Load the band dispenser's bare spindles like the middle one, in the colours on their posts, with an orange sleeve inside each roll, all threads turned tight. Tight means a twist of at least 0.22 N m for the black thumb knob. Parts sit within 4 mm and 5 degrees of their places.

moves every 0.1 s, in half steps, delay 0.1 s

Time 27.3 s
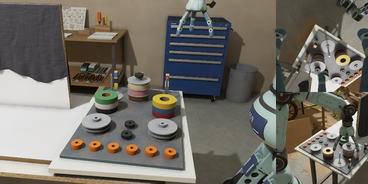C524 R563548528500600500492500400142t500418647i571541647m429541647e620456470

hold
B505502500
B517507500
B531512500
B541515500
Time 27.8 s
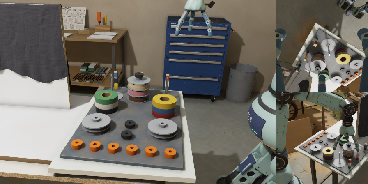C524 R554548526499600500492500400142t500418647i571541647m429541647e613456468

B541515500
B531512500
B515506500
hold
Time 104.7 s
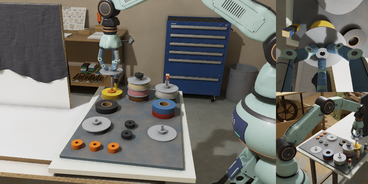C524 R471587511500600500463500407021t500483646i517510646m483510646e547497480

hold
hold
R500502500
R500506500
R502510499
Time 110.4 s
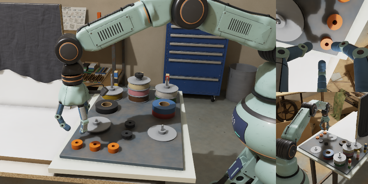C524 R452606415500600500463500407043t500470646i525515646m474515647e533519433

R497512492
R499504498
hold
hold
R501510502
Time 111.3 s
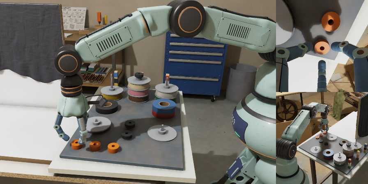C524 R452614414500600500463500407041t500471646i525514646m475515647e532524432

R500526500t500504500i496498500
R500512500t500504500i496498500m505497500
Rt500504500i496498500m505497500
Rt500504500i496498500m505497500
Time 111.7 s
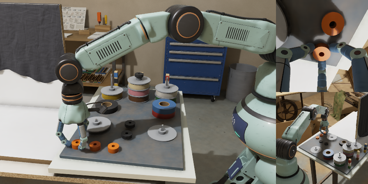C524 R452618414500600500463500407031t500476647i521512647m480511647e532526432

Rt500502499i496498498m504498498
R500498500t500506497i491495496m509495495
R501486502t500510495i487492493m514492492
R501472510
R507460538i487493494
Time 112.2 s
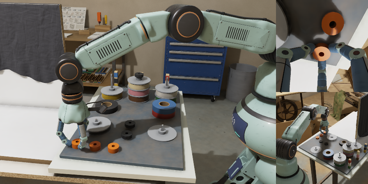C524 R452615415500600500463500407028t500477646i520511646m482511646e532524433

R514452571
R520452601
R524458619m512492494
R524460627
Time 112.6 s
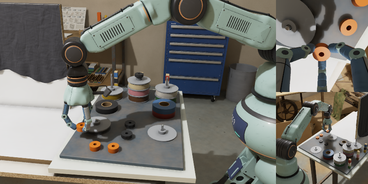C524 R455606431500600499463499407028t500477646i520511646m482511646e536509443

R524462627
R525462629
R524462627
R524462625
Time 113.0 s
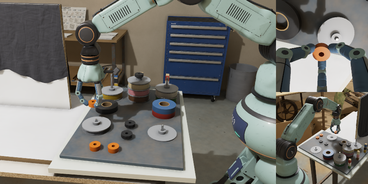C524 R461598459500600499463499407028t500477646i520511646m481511646e541499457

R524464625
R524462627
R524462627
R523464623
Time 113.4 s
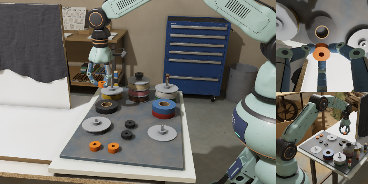C524 R467589490500600499463499407028t500477646i520511646m481511646e545495469

R520468614
R515482588
R512498559
R507512532
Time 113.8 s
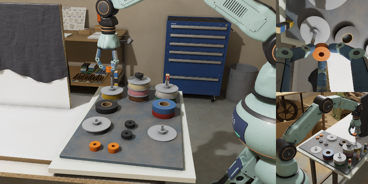C524 R470585508500600500463499407028t500477646i520511646m481511646e547496479

R501522510
R500518500
hold
hold
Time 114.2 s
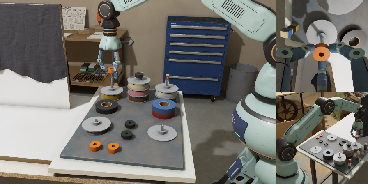C524 R471588511500600500463500407028t500477646i520511646m481511646e547497479

hold
hold
R500504500
R500508500
R500510500
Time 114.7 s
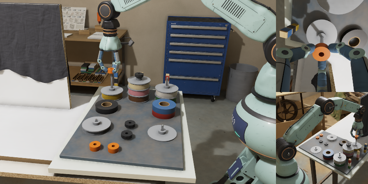C524 R471589511500600500463500407028t500477646i520511646m481511646e547497479

R500510500
R500510500
R500508500
R500508500
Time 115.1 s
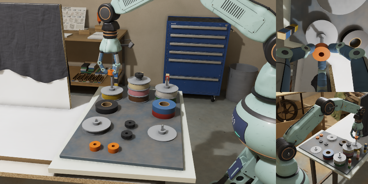C524 R471591511500600500463500407028t500477646i520511646m481511646e546498480

R500510500
R500510500
R500510500
R500510500
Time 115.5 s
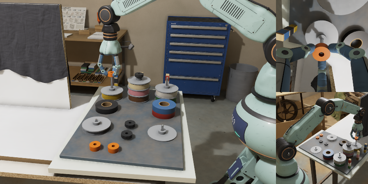C524 R471593511500600500463500407028t500477646i520511646m481511646e546499480

R500510500
hold
hold
hold
